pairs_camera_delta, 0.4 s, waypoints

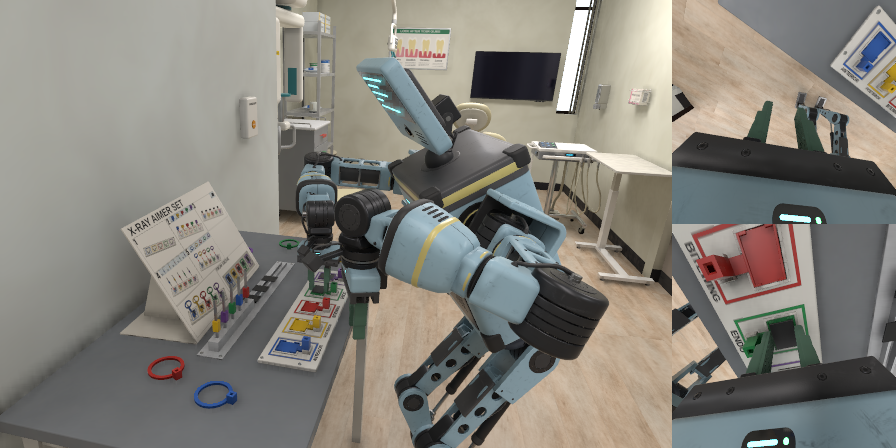R -46 171 1240, -3 94 33, -97 -10 20, 31. L 37 178 793, -3 94 33, -12 -33 94, 32. Base. Camera 605, 3 -94 -33

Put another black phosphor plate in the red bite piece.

R: position x=+0 y=+0 z=+0 grip=+14 | L: position x=+0 y=+0 z=+0 | base forward=+0 left=+0 turn_left=+0.0
